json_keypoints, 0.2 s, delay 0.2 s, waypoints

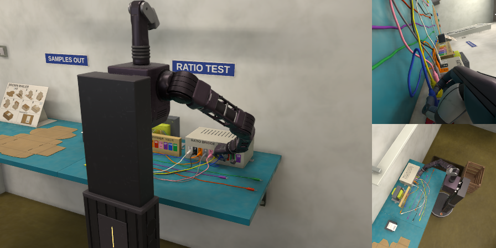R 549 -110 41, 54 24 -81, -9 97 23, 1, tips 19 29 90, 16 47 92, 5 38 53, -9 36 47, -18 35 43. Base. Camera -936 -717 724, 84 46 -30, 48 -88 0
{"arm": {"points": [484.6, -138.5, 138.2, 549.9, -119.6, 38.8, 548.1, -99.6, 43.6], "thumb": [19.0, 29.4, 89.6], "index": [15.6, 47.3, 92.4], "middle": [5.4, 37.9, 52.8], "ring": [-8.6, 36.0, 47.3], "little": [-17.7, 34.7, 42.5]}, "base": [0.0, 0.0, 0.000]}

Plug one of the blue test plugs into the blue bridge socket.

{"arm": {"points": [496.9, -137.8, 139.0, 561.4, -119.8, 38.9, 559.9, -100.4, 43.4], "thumb": [18.8, 53.4, 72.7], "index": [21.5, 23.4, 70.5], "middle": [5.4, 38.0, 52.9], "ring": [-9.0, 35.4, 47.0], "little": [-17.7, 34.0, 43.6]}, "base": [-0.2, -0.1, -0.001]}
